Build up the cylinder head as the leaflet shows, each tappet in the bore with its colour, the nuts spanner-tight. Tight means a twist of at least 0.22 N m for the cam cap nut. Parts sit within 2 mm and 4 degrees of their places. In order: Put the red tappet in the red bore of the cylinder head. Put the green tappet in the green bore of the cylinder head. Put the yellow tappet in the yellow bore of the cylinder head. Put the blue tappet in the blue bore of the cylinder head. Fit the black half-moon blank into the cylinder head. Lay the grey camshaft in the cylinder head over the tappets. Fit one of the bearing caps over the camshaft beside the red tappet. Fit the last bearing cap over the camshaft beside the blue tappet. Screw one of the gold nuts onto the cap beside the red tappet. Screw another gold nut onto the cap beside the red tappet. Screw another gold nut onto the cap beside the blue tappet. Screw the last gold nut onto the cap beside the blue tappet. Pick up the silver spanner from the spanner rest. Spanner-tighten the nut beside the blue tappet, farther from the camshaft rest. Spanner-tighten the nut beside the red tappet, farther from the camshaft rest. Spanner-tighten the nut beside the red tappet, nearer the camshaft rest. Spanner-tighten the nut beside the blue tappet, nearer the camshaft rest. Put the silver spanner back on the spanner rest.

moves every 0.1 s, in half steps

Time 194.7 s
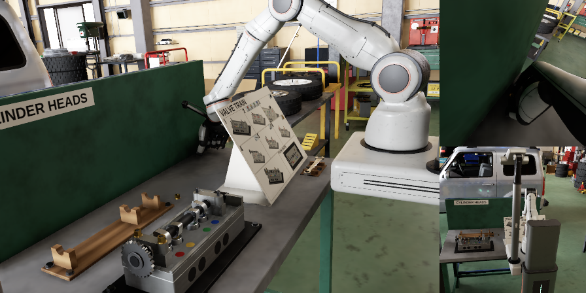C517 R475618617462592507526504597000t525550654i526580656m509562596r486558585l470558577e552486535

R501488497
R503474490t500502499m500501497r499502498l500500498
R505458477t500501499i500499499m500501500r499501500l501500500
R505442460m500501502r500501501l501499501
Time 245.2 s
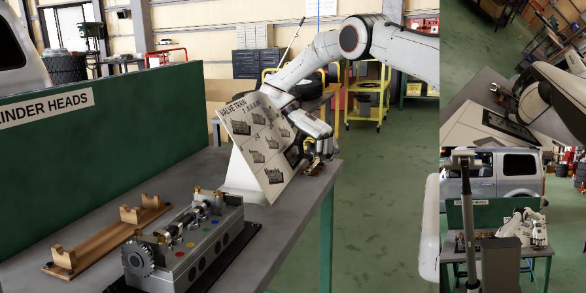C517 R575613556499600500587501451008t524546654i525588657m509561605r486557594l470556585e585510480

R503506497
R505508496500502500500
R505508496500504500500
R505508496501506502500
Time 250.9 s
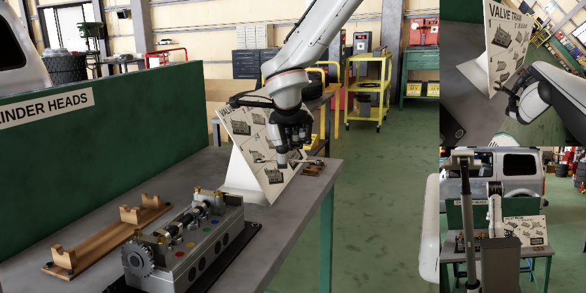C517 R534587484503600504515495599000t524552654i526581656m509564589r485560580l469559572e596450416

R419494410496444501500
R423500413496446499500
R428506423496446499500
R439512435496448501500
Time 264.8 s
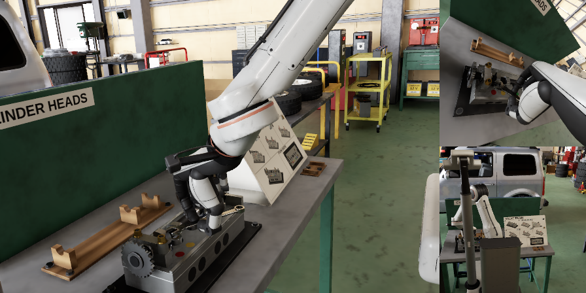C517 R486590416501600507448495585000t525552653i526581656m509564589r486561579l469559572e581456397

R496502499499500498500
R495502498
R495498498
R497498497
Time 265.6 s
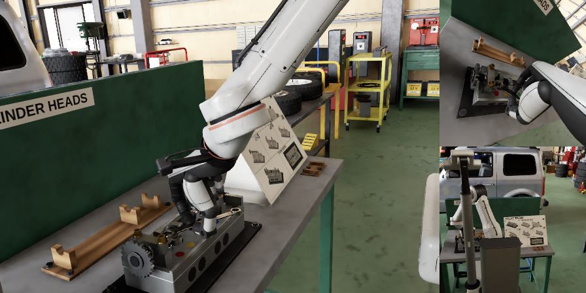C517 R484591415502600506449496586000t525552653i526581656m509564589r486561579l469559572e579457397

R507498491500508500500
R508496487500518500500
R509496484500528500500
R511498483500532500500
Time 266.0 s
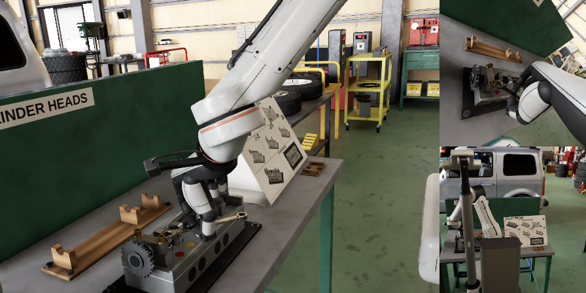C517 R485591412502600505463496593000t525552653i526581656m509564589r486561579l469559572e577458394

R509500484500532500500
R507498485500528500500
R504498488499522498500
R501498497
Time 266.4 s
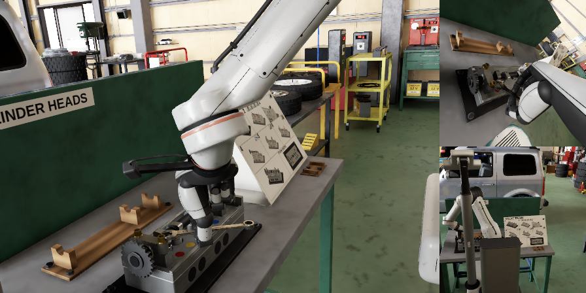C517 R486591408504600505481496598000t525552654i526581656m509564589r486561579l469559572e573461392

R498498505500500500500
R499498504500500500500
R497498499500502500500
R497498499500498500500
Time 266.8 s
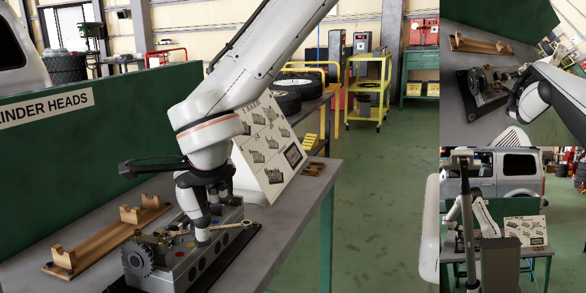C517 R485591408504600505481496598000t525552654i526581656m509564589r486561579l469559572e572462392

R496498501500492500500
R498498501500496500500
R499496496500502500500
hold
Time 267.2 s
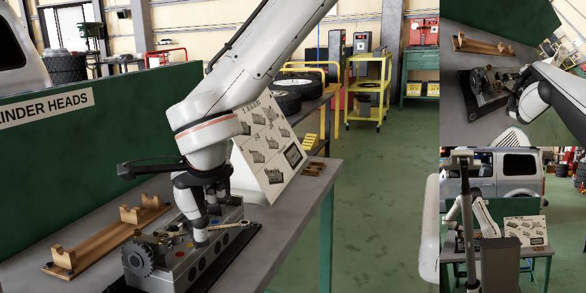C517 R484591408504600505480496598000t525552654i526581656m509564589r486561579l469559572e571462391

R502498499
hold
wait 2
R500498500
R497498499
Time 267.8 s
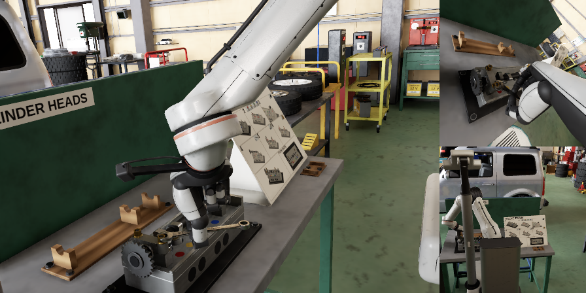C517 R484591408504600505480496598000t525552654i526581656m509564589r486561579l469559572e571462391

R499498496500508500500
R504498492500516500500
R504498488500522500500
R504498486500526500500
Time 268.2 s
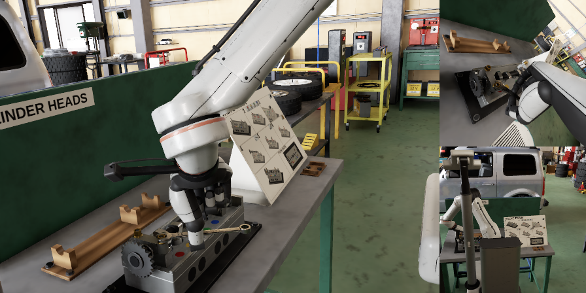C517 R484591406505600504490496599000t525552654i526581656m509564589r486561579l469559572e569464390

R504498486500528500500
R503498484500530500500
R500498483500534500500
R500498481500534500500
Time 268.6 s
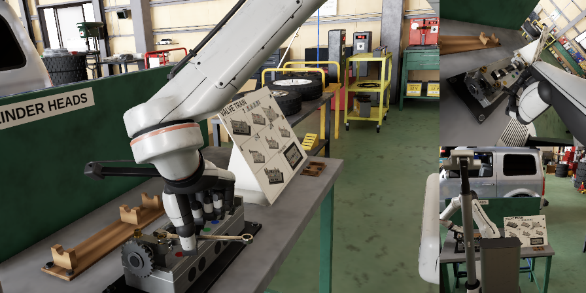C517 R484591402505600503514496599000t525552654i526581656m509564589r486561579l469559572e564469388

R498498482497536499500
R496498482497538499500
R497498484500536500500
R494498483500534500500
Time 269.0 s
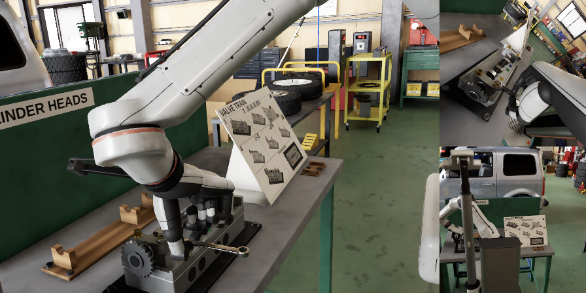C517 R483591398506600501544496590000t525552653i526581656m509564589r486561579l469559572e557475387

R492498484500534500500
R493498486498532501500
R493498487498530501500
R492498490499526498500
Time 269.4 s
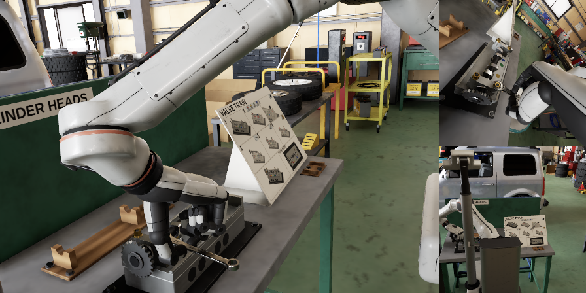C517 R482591394506600500564496576000t525552653i526582656m509564589r486561579l469559572e552482387

R493498492499522498500
R494498494498518501500
hold
R499496498
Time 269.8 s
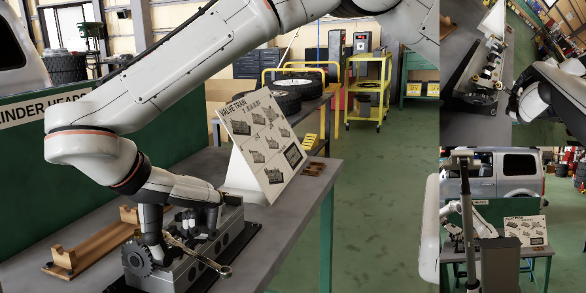C517 R481591393507600498572496569000t524552653i526582656m509564589r486561579l469559572e548486387

R500496500500500500500
hold
hold
R497498497500508500500
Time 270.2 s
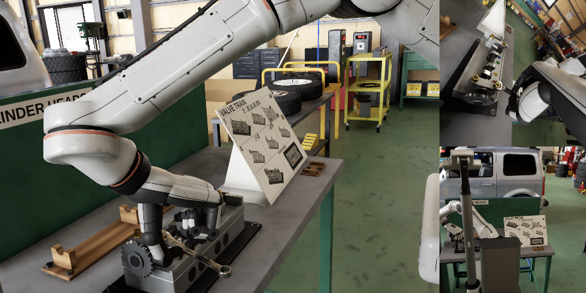C517 R481591393507600498573496568000t524552653i526582656m509564589r486561579l469559572e548486387

R494498494500516500500
R491498493500522500500
R488496491500526500500
R489498493500526500500
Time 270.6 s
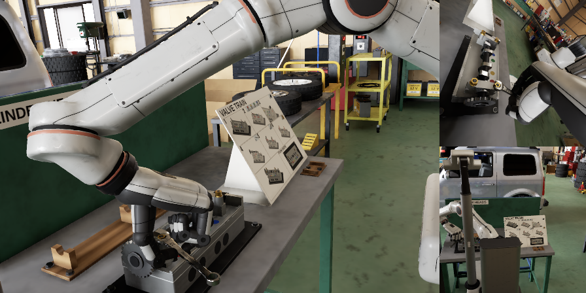C517 R478591391507600497584496554000t524553653i526582656m509564589r486561579l469559572e545492388

R492498494501520502500
R494496496499512503500
hold
hold
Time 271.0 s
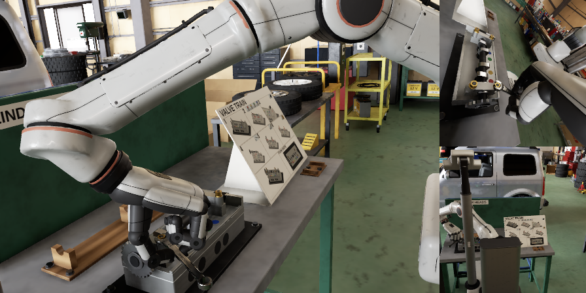C517 R477591390506600496588497547000t524553653i526582656m509564589r486561579l469559572e543494389

R500498500500498500500
hold
hold
R506496504500484500500
R512496509500472500500
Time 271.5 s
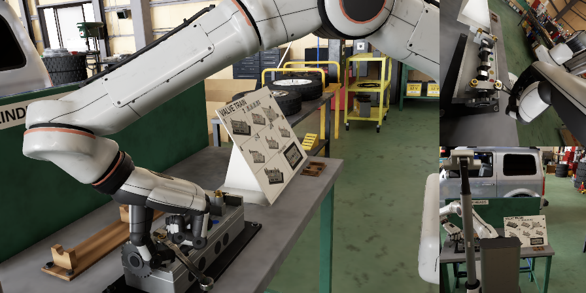C517 R478591391506600496585497553000t525553653i526582656m509564589r486561579l469559572e544493389

R511496507502478499500
hold
R505496502500496500500
R507496502500496500500
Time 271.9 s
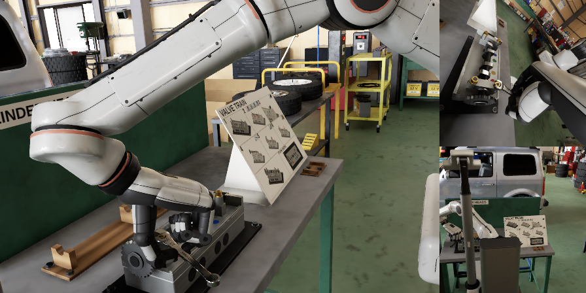C517 R479591391506600497580497560000t525552654i526582656m509564589r486561579l469559572e546490388

R506496498500502500500
R502498495500508500500
R506498498500502500500
R511498500500492500500
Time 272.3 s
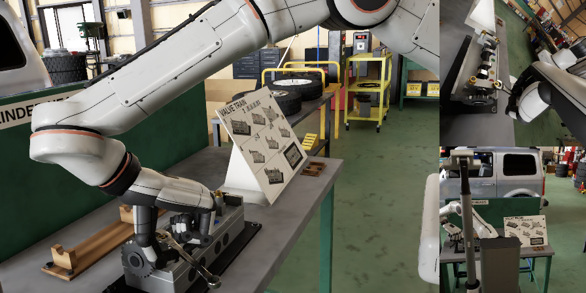C517 R480591391507600497581496559000t525552654i526582656m509564589r486561579l469559572e546490388

R510496499500496500500
R506498494500506500500
R508498493
R513498493
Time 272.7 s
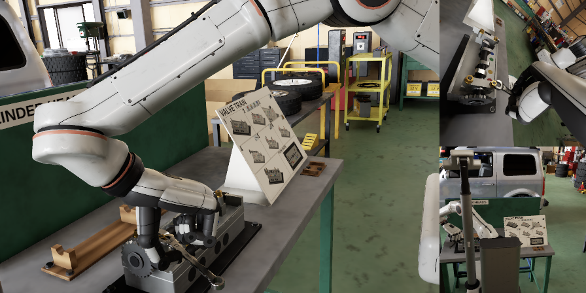C517 R481591389507600497582496558000t525552654i526581656m509564589r486561579l469559572e547489387

R516496492500498500500
R514496493
R509496497
hold
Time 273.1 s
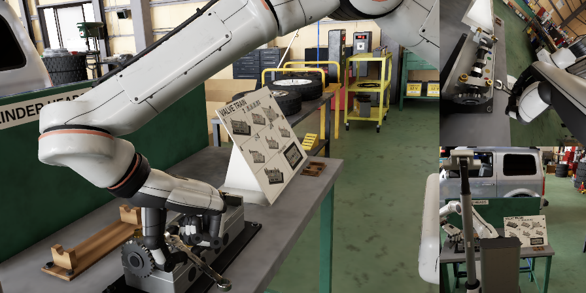C517 R483591388507600498581496558000t525552654i526581656m509564589r486561579l469559572e548487387

hold
hold
hold
R499484503499496503500
R496474508497492503500
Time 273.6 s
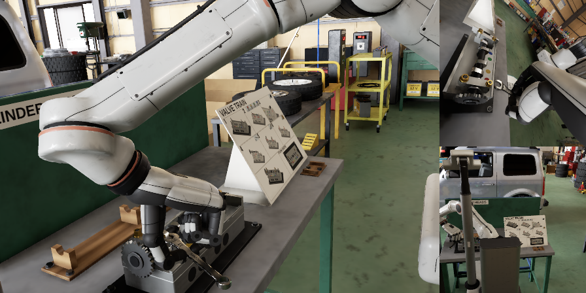C517 R483589388506600497580497560000t525552654i526581656m509564589r486561579l469559572e548486387

R490468514492482507500
R480472522489470510500
R473470525489458510500
R468472524489450510500
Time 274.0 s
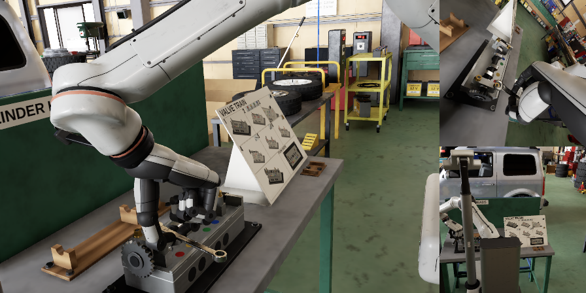C517 R478584392501600491566506575000t525552654i526581656m509564589r486561579l469559572e553479389

R467476522488446508500
R467478522489446506500
R467480522489446506500
R466482518491446503500
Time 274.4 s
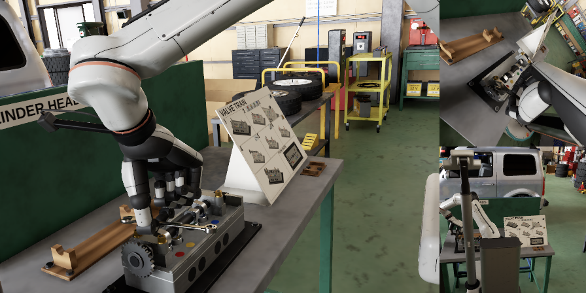C517 R470580396502598482529516594000t525552654i526581656m509564589r486561579l469559572e559472392

R467484516492446503500
R467486516492444503500
R469488515492444503500
R469490513494446502500
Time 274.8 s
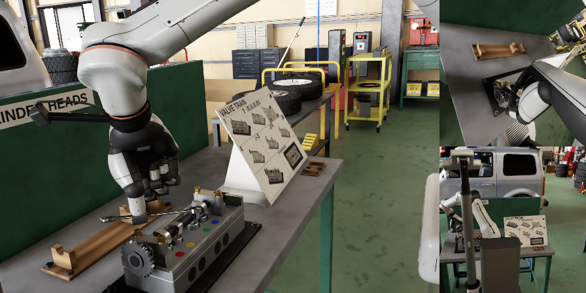C517 R462577400512597479483523596000t525552654i526581656m509564589r486561579l469559572e561470395

R468490511496446501500
R470492511496446501500
R472492510496446501500
R474494509496446501500
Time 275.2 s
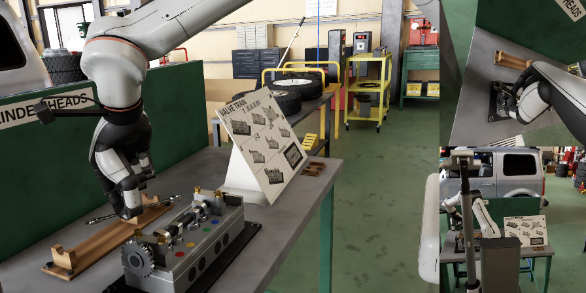C517 R456576402521596483446526580000t525552654i526581656m509564589r486561579l469559572e561469397

R473494507499444503500
R473496507499444503500
R475498507499446503500
R477500506499446503500
